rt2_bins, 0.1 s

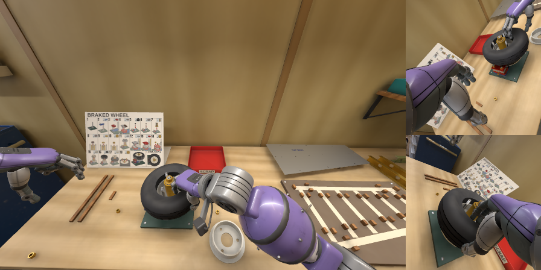R 412 63 972, 14 16 -98, 66 72 21, 57, tips 15 11 124, 24 83 125, 6 82 125, -10 40 66. L 381 389 1067, 0 0 -100, -82 57 0, 75, tips 15 -2 125, 24 -92 126, 7 -92 126, -10 -40 66. Base. Head 1 33. Camera 160 2 1373, 84 2 -54, 2 -100 0

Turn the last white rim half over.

0 128 128 138 128 128 128 105 128 128 128 128 128 128 128 128 128 128 128 128 128 128 128 128 128 128 58 128 128 128 128 128 128 128 128 128 128 128 128 128 128 128 128 128
